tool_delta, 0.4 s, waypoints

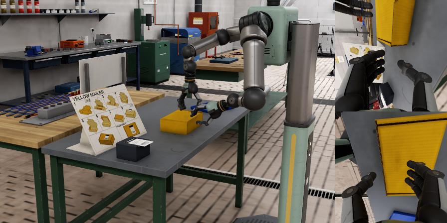R 127 533 2230, 2 100 -3, -91 3 42, 72, tips 0 -45 145, 23 44 147, 0 45 147, -23 41 147. L 154 549 2064, -76 50 41, 44 87 -23, 29, tips 0 24 145, 23 -22 147, 0 -23 146, -23 -22 147. Base. Camera 661, 0 24 97, 100 0 0

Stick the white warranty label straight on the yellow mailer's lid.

R485509490502500469484t500508500i500492500m500492499r500494500 L404485495499500501501t500499500i500499500m500500500r500500500 B500500500
